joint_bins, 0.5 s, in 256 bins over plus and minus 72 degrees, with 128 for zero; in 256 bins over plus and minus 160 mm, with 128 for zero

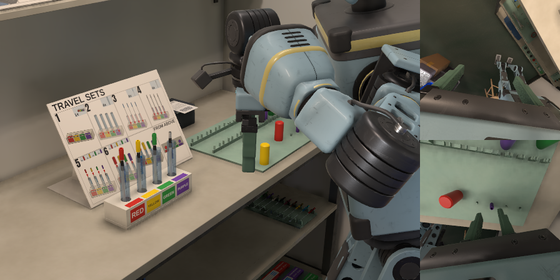R joints 93 123 -113 103 88 -60 -7, 96 -665 90, -1 1 -100, -23 -97 -1, 34. L joints 118 76 -76 134 -66 108 -117, 280 324 381, 0 0 -100, 0 -100 0, 110. Torso joints 502. Base. Camera 298 1267 807, 5 -92 -40, -100 -5 1

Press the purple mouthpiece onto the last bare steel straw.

129 127 124 125 129 131 126 64 128 128 128 128 128 128 128 255 128 128 128 128
